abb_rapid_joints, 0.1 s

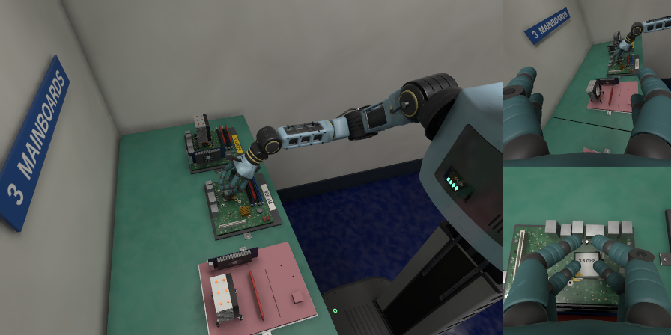R joints -7 41 6 97 43 -50 88, 527 -432 66, 67 2 -74, 2 -100 -1, 10, tips 19 -13 131, 19 13 131, -19 15 132, -19 -16 132. L joints 10 33 27 123 -73 86 -147, 425 223 417, 38 -91 -18, -88 -30 -36, 112, tips 19 66 131, 19 -66 131, -19 -66 131, -19 66 131. Torso joints 791. Base. Camera 611 205 813, -18 -67 -72, -96 27 -1
T_ROB_R: MoveAbsJ [-6.9,40.5,6.3,97.0,42.8,-50.3,87.9], vmax, fine, tool0;
T_ROB_R: g_MoveTo 10.3;
T_ROB_R: Set_thumb [18.6,-13.4,130.6];
T_ROB_R: Set_index [18.6,13.1,131.0];
T_ROB_R: Set_middle [-18.6,15.5,131.7];
T_ROB_R: Set_ring [-18.6,-16.0,131.9];
T_ROB_L: MoveAbsJ [10.2,32.9,27.3,122.9,-72.7,86.1,-146.8], vmax, fine, tool0;
T_ROB_L: g_MoveTo 111.7;
T_ROB_L: Set_thumb [18.6,66.1,131.0];
T_ROB_L: Set_index [18.6,-66.1,131.0];
T_ROB_L: Set_middle [-18.6,-66.2,131.0];
T_ROB_L: Set_ring [-18.6,66.1,131.0];
Set_torso [790.9];
Set_base [0.0,0.0,0.0];

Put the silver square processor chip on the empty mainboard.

T_ROB_R: MoveAbsJ [-6.3,38.9,5.3,94.1,40.5,-48.2,88.2], vmax, fine, tool0;
T_ROB_R: g_MoveTo 10.2;
T_ROB_R: Set_thumb [18.5,-13.6,130.7];
T_ROB_R: Set_index [18.6,13.5,130.7];
T_ROB_R: Set_middle [-18.6,3.4,126.7];
T_ROB_R: Set_ring [-18.6,-2.0,125.9];
T_ROB_L: MoveAbsJ [10.2,32.9,27.4,122.9,-72.7,86.2,-146.9], vmax, fine, tool0;
